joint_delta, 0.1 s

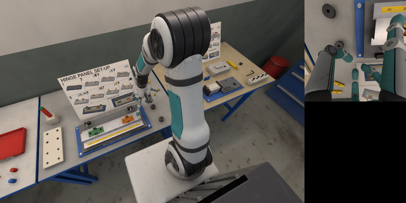R joints -1 21 124 1 35 -34, 489 12 105, 0 1 -100, 83 56 0, 30, tips 0 -23 132, 110 -36 132, 13 18 133, -13 18 133, -109 -35 133. Torso joints 733. Base. Head -23 55. Camera 8 159 818, 52 -23 -82, -40 -92 0

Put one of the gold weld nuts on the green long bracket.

R541549456487493310501t500500500i503499498m500500500r500500500l496499496 B500500500
